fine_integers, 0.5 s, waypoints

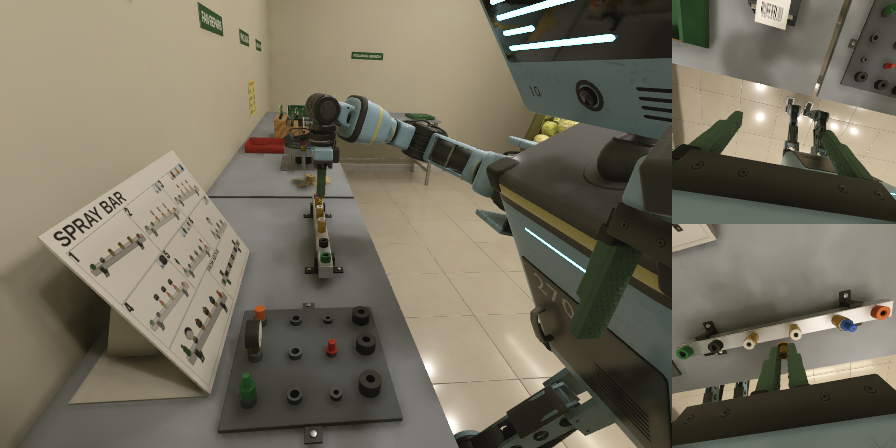R 465 -506 1004, -1 0 -100, 1 -100 0, 11. L 316 245 1147, 0 0 -100, 0 -100 0, 110. Base. Camera 521 351 1303, -11 -90 -42, -99 10 4
46510,-50582,100436,-31410,-209,84,1072,31637,24505,114701,-31386,-30,73,11000,0,0,0

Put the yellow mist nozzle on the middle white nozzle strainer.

46496,-52704,98358,-31427,-219,87,796,31646,24498,114731,-31382,-28,68,11000,-16,4,0
